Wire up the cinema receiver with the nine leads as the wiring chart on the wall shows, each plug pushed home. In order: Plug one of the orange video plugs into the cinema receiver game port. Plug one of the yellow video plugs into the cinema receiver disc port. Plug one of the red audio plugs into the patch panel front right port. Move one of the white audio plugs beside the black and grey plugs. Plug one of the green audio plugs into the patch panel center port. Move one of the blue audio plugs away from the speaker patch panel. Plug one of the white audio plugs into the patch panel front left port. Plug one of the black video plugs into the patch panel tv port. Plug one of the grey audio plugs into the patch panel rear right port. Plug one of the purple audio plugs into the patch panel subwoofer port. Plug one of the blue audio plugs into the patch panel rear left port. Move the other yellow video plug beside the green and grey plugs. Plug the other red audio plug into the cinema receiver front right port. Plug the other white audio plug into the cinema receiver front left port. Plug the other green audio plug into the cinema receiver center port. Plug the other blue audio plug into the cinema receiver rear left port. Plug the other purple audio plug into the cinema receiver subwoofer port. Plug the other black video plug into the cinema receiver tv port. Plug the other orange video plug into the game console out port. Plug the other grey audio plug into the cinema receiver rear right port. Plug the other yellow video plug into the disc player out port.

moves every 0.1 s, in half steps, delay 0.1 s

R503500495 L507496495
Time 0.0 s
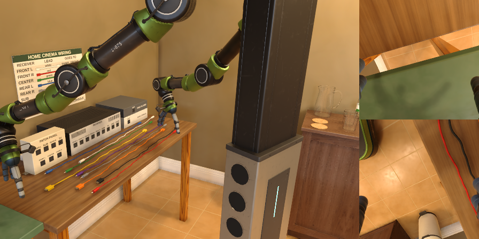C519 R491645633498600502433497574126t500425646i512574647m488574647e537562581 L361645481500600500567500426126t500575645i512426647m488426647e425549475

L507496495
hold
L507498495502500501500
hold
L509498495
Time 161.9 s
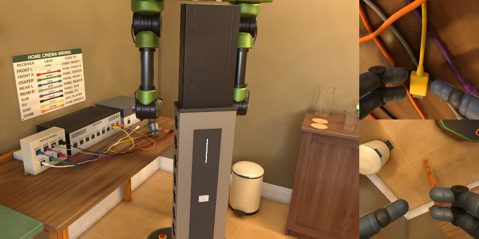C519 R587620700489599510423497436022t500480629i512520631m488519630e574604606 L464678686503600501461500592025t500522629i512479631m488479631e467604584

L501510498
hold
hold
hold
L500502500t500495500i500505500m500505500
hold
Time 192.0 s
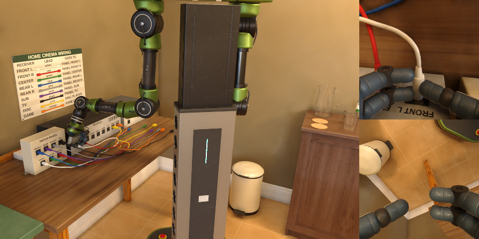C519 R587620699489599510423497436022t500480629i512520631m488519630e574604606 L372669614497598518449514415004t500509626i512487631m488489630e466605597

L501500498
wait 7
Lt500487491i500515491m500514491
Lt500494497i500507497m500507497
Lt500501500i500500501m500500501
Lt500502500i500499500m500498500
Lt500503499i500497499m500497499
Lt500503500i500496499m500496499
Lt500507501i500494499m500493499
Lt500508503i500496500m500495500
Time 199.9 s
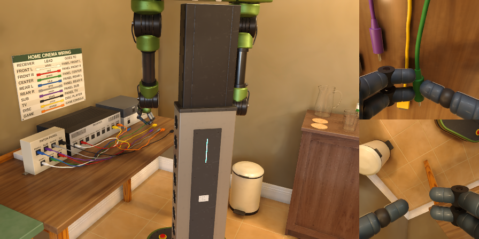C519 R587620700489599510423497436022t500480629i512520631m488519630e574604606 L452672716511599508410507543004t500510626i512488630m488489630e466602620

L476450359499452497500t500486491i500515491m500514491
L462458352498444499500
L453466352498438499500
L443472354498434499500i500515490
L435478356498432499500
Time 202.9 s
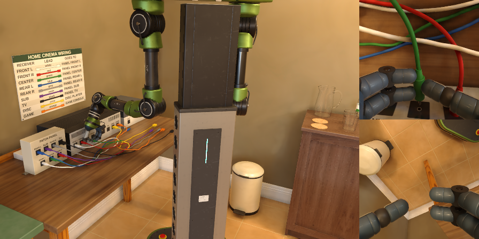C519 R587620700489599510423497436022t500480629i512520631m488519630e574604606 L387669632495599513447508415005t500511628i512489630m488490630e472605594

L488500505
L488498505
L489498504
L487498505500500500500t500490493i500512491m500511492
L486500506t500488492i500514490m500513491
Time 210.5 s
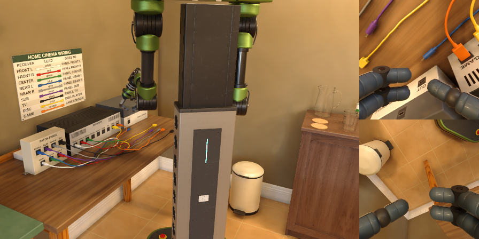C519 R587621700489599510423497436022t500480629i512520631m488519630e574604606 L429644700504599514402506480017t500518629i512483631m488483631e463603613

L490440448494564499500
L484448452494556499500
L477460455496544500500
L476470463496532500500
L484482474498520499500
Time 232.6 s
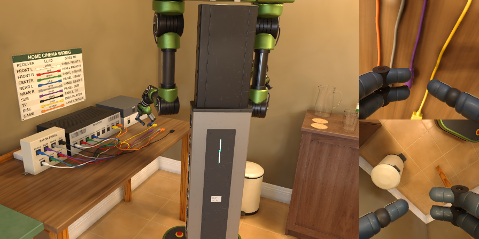C519 R622621691490599511415497448022t500480629i512520631m488519630e597604600 L455668698510599508406507533017t500518629i512483631m488483631e490605604

L522504518
L510502507501504498500
hold
hold
hold
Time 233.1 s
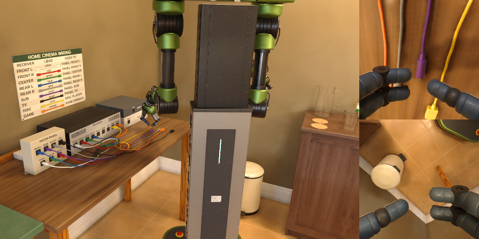C519 R622620691490599511415497448022t500480629i512520631m488519630e597604600 L460670702511599508409507541017t500518629i512483631m488483631e489605607

L499512497
L499528497
L499540497
L501544498
L501542498
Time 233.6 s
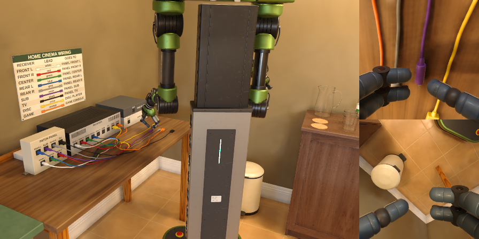C519 R622620691490599511415497448022t500480629i512520631m488519630e597604600 L460674702511599508409507541017t500518629i512483631m488483631e489605607

L501536498
L499528497
L501520498
hold
L501506498
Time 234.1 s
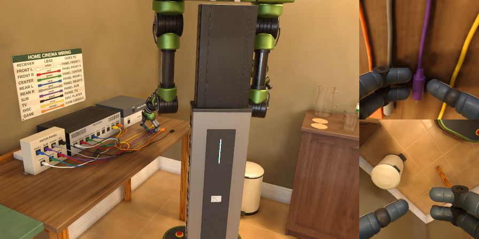C519 R622620691490599511415497448022t500480629i512520631m488519630e597604600 L460680702511599508409507541017t500517629i512483631m488483631e489605608

Lt500502501
hold
hold
L501506498t500497502i500505500m500505500
L501508498
Li500505500m500505500
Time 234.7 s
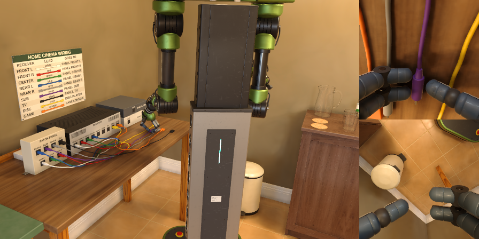C519 R622621691490599511415497448022t500480629i512520631m488519630e597604600 L460680702511599509409506541013t500515628i512485631m488485631e489605608

Lt500497501i500505500m500505500
Lt500498499i500503498m500503498
L503506495t500490494i500509495m500509495
L503494495t500483488i500514491m500514491
L503476495t500482487i500515491m500515490
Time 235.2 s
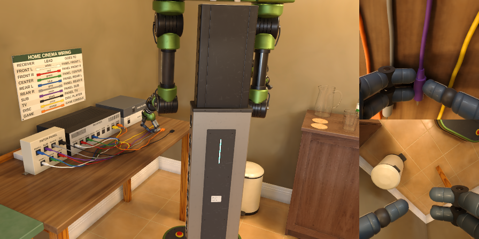C519 R622621691490599511415497448022t500480629i512520631m488519630e597604600 L460681702511599509409507541006t500512627i512489630m488489630e489605609

L498450495500490500500t500483488m500515491
L494426490500478500500t500487492i500513493m500512493
L476410477500460500500t500490495i500511495m500510495
L458406459501448498500t500489494i500512494m500511494
L437422442499438497500t500487492i500513492m500512493
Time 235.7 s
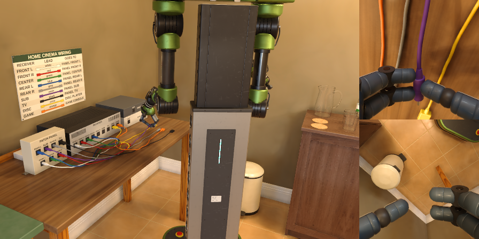C519 R622620691490599511415497448022t500480629i512520631m488519630e597604600 L458669700510599510404507529004t500510626i512488631m488489630e489605606

L423442431499432497500t500485490i500515491m500514492
L417466425498430499500t500485489i500516490m500515491
L416482422498430499500t500485489
L417494423497430501500
L417500423498430499500
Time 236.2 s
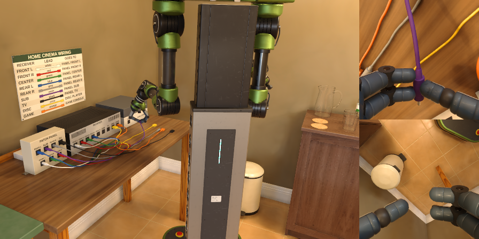C519 R622620691490599511415497448022t500480629i512520631m488519630e597604600 L443660687506599514402509483003t500509626i512488631m488489630e490605603

L417504425497428501500
L415508424498428499500
L412510421498430499500
L409512417498430499500
L403516421497434501500
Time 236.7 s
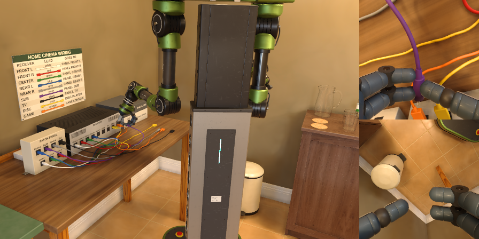C519 R622620691490599511415497448022t500480629i512520631m488519630e597604600 L426661672500599515421509439003t500509626i512488631m488489630e490605604

L401520429499440502500
L409526446499452502500
L418530466499466502500
L436528484499480502500
L454524497
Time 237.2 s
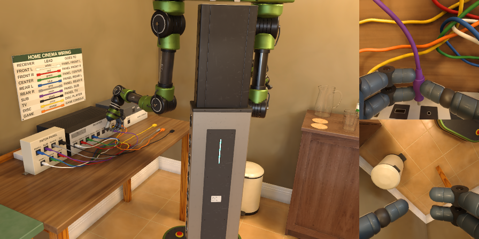C519 R622620691490599511415497448022t500480629i512520631m488519630e597604600 L408666661495599514447509416003t500509626i512488631m488490630e485605610

L473516500
L488508501500498500500t500488494i500514492m500513493
Lt500491495i500512493m500511494
hold
Lt500490494
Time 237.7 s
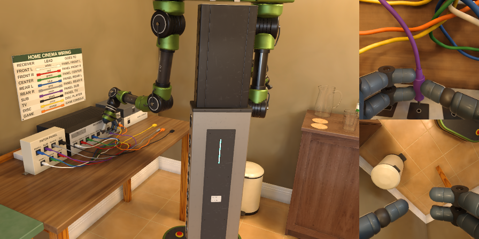C519 R622620691490599511415497448022t500480629i512520631m488519630e597604600 L403669661495599513450509414004t500510626i512488631m488490631e480604613

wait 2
L497498501
L495498502500502500500
L490498502
L490498502499504502500
L490498502
L489498504
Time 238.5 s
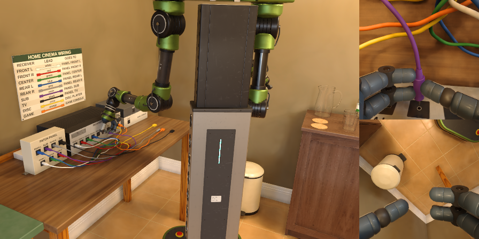C519 R622620691490599511415497448022t500480629i512520631m488519630e597604600 L402669662495599513449509415004t500510626i512488631m488490631e479604614

L489498504
L488498505
L488500505
L488500505
L487498505t500489493i500513492m500511493
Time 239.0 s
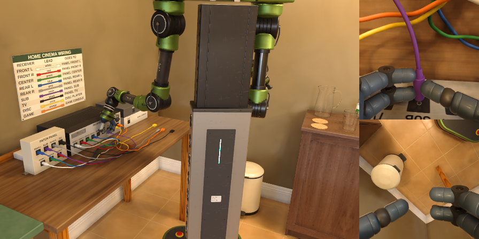C519 R622620691490599511415497448022t500480629i512520631m488519630e597604600 L400669663494599513448508415004t500510626i512488631m488490631e478604615

L486498506t500487492i500515491m500513492
L486498506t500485490i500516490m500514491
L483498507m500515490
L480498508
L479498510i500517489
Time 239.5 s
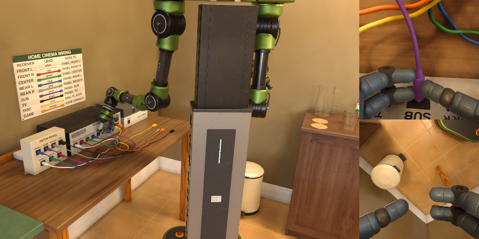C519 R622621690490599511415497448022t500480629i512520631m488519630e597604600 L398669664495599513448508415004t500510626i512488631m488490630e476603617

L476498513
L479498512
L485498508t500485490i500516490m500515491
L488498505
L494498504
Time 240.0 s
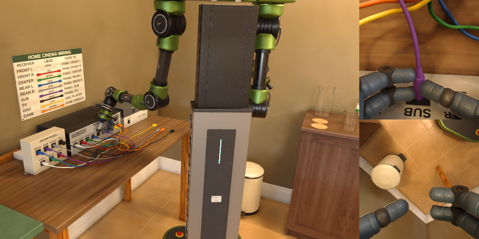C519 R623621690490599511415497448022t500480629i512520631m488519630e597604600 L397669664495599512448508415004t500509626i512488631m488490630e475603618

L497498501
L500498500
hold
hold
hold
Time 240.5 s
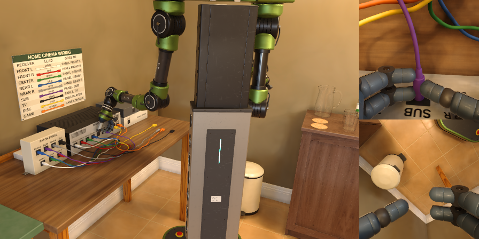C519 R622620691490599511415497448022t500480629i512520631m488519630e597604600 L397669664494599513448508415003t500509626i512488631m488490631e475603617

L501498498
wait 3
Lt500488492i500513492m500512492
Lt500495497i500505497m500505497
Lt500501500i500499500m500499500
Lt500502500i500498500m500498500
Lt500503500i500497500m500497500
Lt500504500i500497500m500496500
L501500498t500507502i500495500m500494500
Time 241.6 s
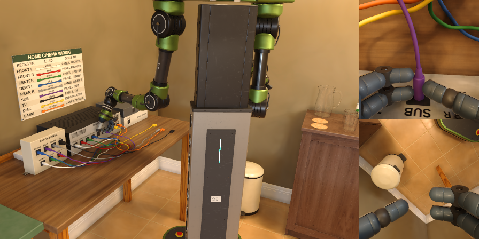C519 R622620691490599511415497448022t500480629i512520631m488519630e597604600 L397669664494599513448508415010t500513626i512485631m488487631e476603617

Lt500507502i500497499
Lt500504502
hold
Lt500500501
L506488496
L514474494
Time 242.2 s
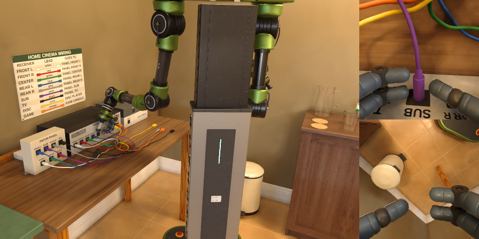C519 R622620691490599511415497448022t500480629i512520631m488519630e597604600 L397669664494599513448508415021t500519629i512482630m488481631e476603617

L534460495500506500500
L557452497500512500500
L589460513500526500500
L616472531500540500500
L636488550498552499500
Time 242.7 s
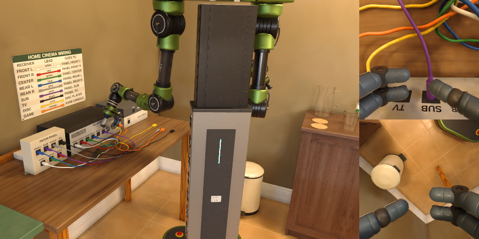C519 R622620691490599511415498448022t500480629i512520631m488519630e597604600 L407662665495599513441508420021t500519629i512482630m488481631e481604613

L645498559498562499500
L645504563497568501500
L643508562500572500500
L640508560500574500500
L638508559500574500500
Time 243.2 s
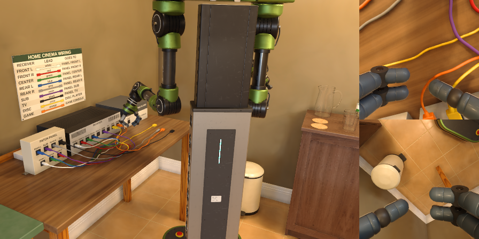C519 R622621691490599511415497448022t500480629i512520631m488519630e597604600 L435662677500599512413506452021t500519629i512482630m488481631e491605603

L638508559500576500500
L640510560498574499500
L641514563498574499500
L642518564498574499500
L642522564500570500500
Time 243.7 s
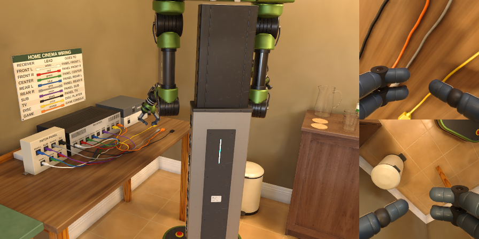C519 R622620691490599511415497448022t500480629i512520631m488519630e597604600 L462664689505599509400505500021t500519629i512482630m488481631e491605599

L639522562500564500500
L625522555501554498500
L608520547499544497500
L586516538499532497500
L566512528501524498500
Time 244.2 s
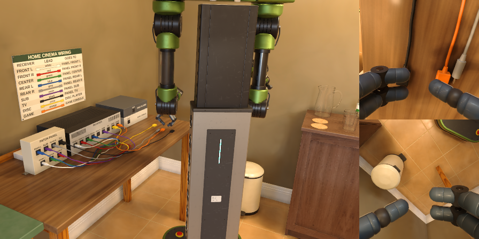C519 R622621691490599511415497448022t500480629i512520631m488519630e597604600 L487668700507600506407505538021t500519629i512482630m488481631e489605604

L542508519
hold
hold
hold
hold
L499512497500502500500t500503500i500497500m500498499
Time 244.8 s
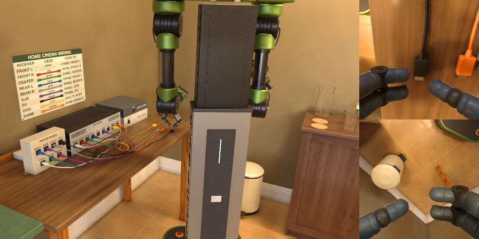C519 R622620691490599511415497448022t500480629i512520631m488519630e597604600 L494670704508600506411505545021t500519629i512482630m488481631e490605608

L497528496
L497540496498504499500i500498500m500498500
L499544497
L499542497
L499536497
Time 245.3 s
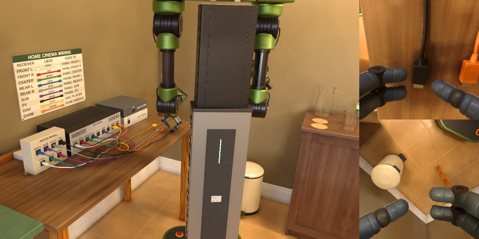C519 R622621691490599511415497448022t500480629i512520631m488519630e597604600 L494675703509600505412505546026t500522629i512479630m488479631e490605609

L499528497
L499520497
hold
Lt500500501
hold
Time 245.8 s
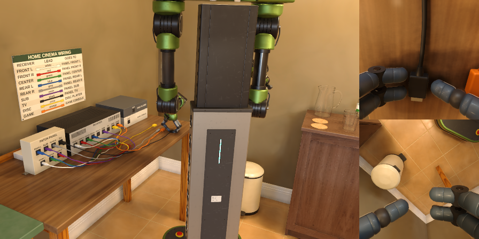C519 R622620691490599511415497448022t500480629i512520631m488519630e597604600 L493680703509600505412505547025t500522628i512479630m488479631e490605610

hold
L502508496t500496501i500505500m500505500
L502510496
Li500505500m500505500
Lt500502501i500501500m500501500
Lt500494497i500505497m500505497
Lt500487492i500511494m500511494
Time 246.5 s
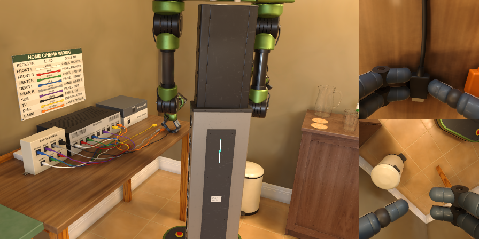C519 R622620691490599511415497448022t500480629i512520631m488519630e597604600 L493681704508600505412505547018t500518628i512483631m488483631e490605610

L502494496t500481488i500515492m500515491
L500476496t500483490i500514493m500514493
L498448495501492498500t500484491
L488424492501482498500
L464410482502466496500m500515492
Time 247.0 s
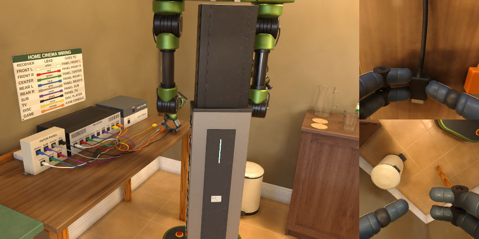C519 R622621691490599511415497448022t500480629i512520631m488519630e597604600 L493678703509600505411506546014t500515626i512484630m488484630e490605609

L436408471502454496500
L405422457502442496500
L386442450502436496500
L375464445502432496500
L374480444500430496500
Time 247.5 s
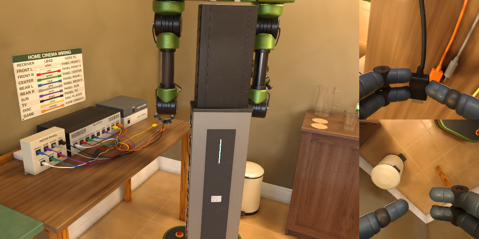C519 R622620691490599511415497448022t500480629i512520631m488519630e597604600 L481662698509599509402508517014t500515626i512484630m488484630e489605603

L376490443500430496500
L377498446500430496500
L379504447502428496500
L377508446502428496500
L376508443502428496500
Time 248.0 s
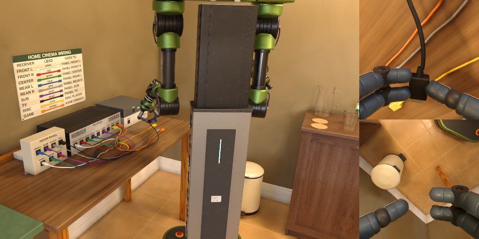C519 R622621691490599511415497448022t500480629i512520631m488519630e597604600 L456660688508599514405512471014t500515626i512484630m488484630e490605601

L374510444502430496500
L368510441502430496500t500486492i500515492
L366512442499432497500
L366516447499436497500
L373520455499444497500
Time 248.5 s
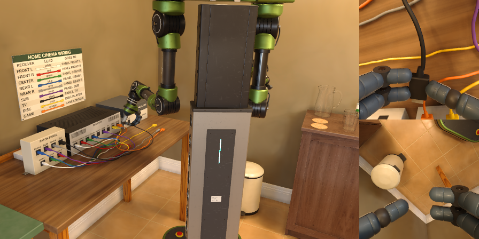C519 R622620691490599511415497448022t500480629i512520631m488519630e597604600 L432662677503598519430516430014t500516626i512484630m488484630e489605606

L387524471501456498500
L405528484500470500500
L430528497500482500500
L452524503
L471516504
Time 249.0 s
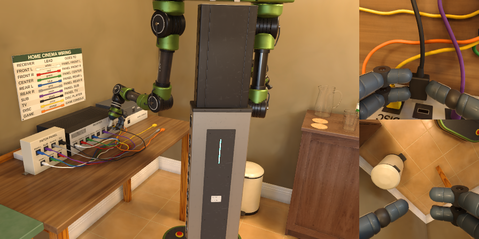C519 R622620691490599511415497448022t500480629i512520631m488519630e597604600 L410667672500598519453517413014t500516626i512484630m488484630e479604615

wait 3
L501498498
hold
hold
L500498500
L496498503499498497500
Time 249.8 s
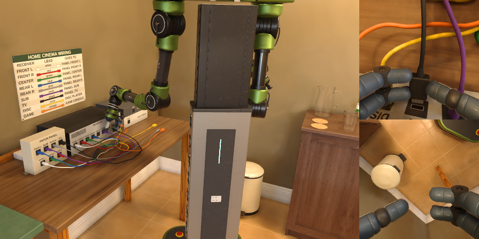C519 R622620691490599511415497448022t500480629i512520631m488519630e597604600 L406669672499598519454517413014t500516626i512484630m488484630e477603618

L494500504498498495500
L492500503498498495500
L490500502498498495500
L489498504
L489498504
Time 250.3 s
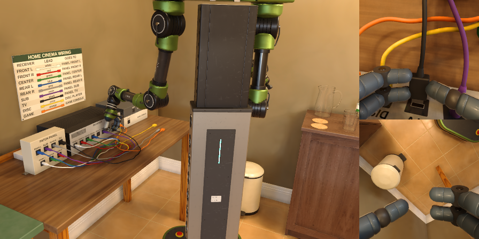C519 R622620691490599511415497448022t500480629i512520631m488519630e597604600 L405669673502598518456517412014t500516626i512484630m488484630e475603619

L489498504
L489498504
L487498505t500486493i500515491m500515491
L486498506
L483498507
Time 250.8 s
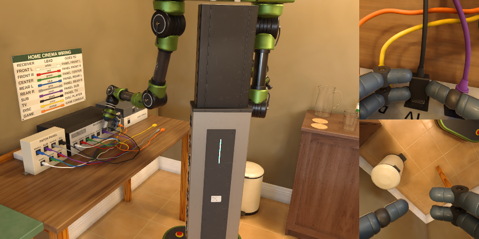C519 R622620690490599511415497448022t500480629i512520631m488519630e597604600 L403669674503598518456517412014t500516626i512484629m488484630e472602621

L480498508
L477498511
L474498512t500484490i500514493m500514493
L473500514
L477500511
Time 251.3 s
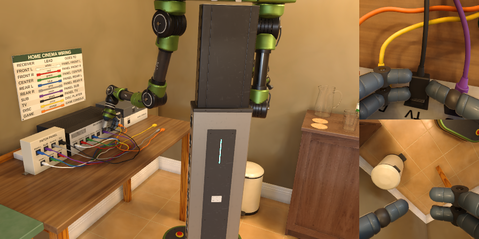C519 R623621690490599511415497448022t500480629i512520631m488519630e597604600 L403669674503598517456517412014t500515626i512484629m488484630e471602622

L485500508
L494498504
L497498501
L500498500
hold
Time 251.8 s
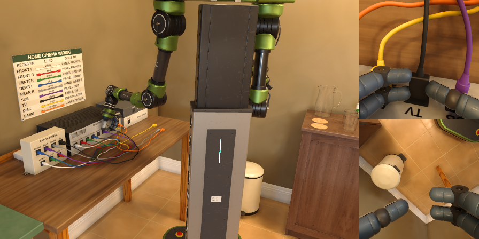C519 R622621691490599511415497448022t500480629i512520631m488519630e597604600 L402669674502598518455517412014t500515626i512484630m488484630e471602622

hold
hold
L501498498500500500500
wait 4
Lt500491495i500508496m500509496
Lt500499500i500501500m500501500
Lt500501500i500499500m500499500
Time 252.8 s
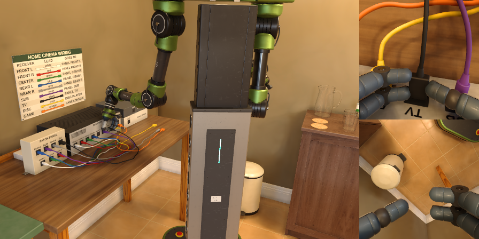C519 R622620691490599511415497448022t500480629i512520631m488519630e597604600 L402669674502598518455517412014t500515626i512484630m488484630e472602622

Lt500502500i500498500m500498500
Lt500503499i500497499m500497499
Lt500503500
Lt500503500i500498500m500497500
Lm500497500
L504494497
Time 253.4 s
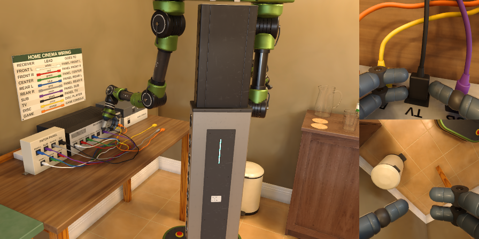C519 R622620691490599511415497448022t500480629i512520631m488519630e597604600 L402669674502598518456517412022t500519626i512480630m488481630e472602622

L510482494t500502501m500497501
L525468495500504500500
L548454497500512500500t500500501i500499500m500498500
L576454509501526503500t500501502i500498500m500499500
L605468527500544504500
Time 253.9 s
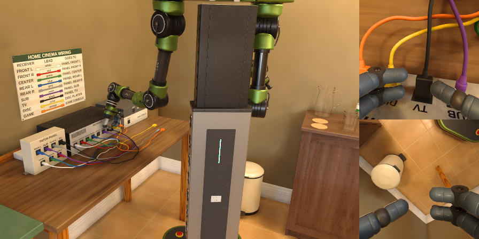C519 R622620691490599511415498448022t500480629i512520631m488519630e597604600 L406664674503598518453517414026t500521627i512479630m488477631e474603620

L623484545500560504500t500502502
L627498554499572506500
L625504558499576506500
L619506557501578507500t500501501
L616508555502578505500
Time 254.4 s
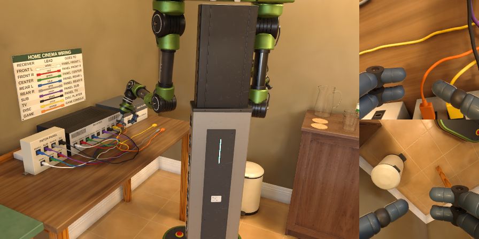C519 R622620691490599511415497448022t500480629i512520631m488519630e597604600 L430662684505599515420513441028t500523629i512478630m488477631e485605613

L614508554502578505500
L613510556500578504500
L613512556499578506500
L615516557499578506500
L616520558502576505500
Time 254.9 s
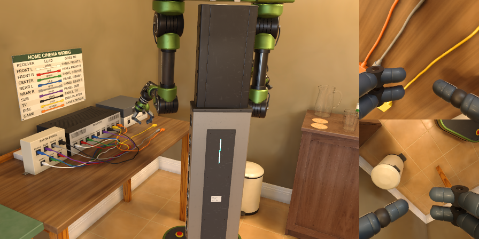C519 R622620691490599511415497448022t500480629i512520631m488519630e597604600 L452664695508599510401509490029t500524630i512478630m488477631e488605608

L616522555502570505500
L607522551501560503500
L593520546501548503500
L573518536502536501500
L554514527502524501500
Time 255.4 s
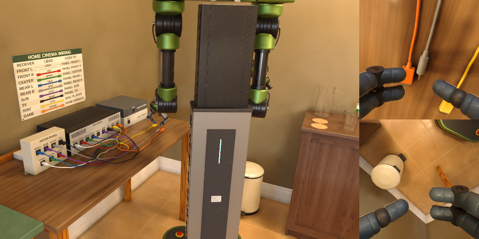C519 R622620691490599511415497448022t500480629i512520631m488519630e597604600 L473668705508600506405505532029t500524630i512478630m488477631e489605610

hold
L515502505
hold
hold
hold
L502508505t500498500i500501500m500502500
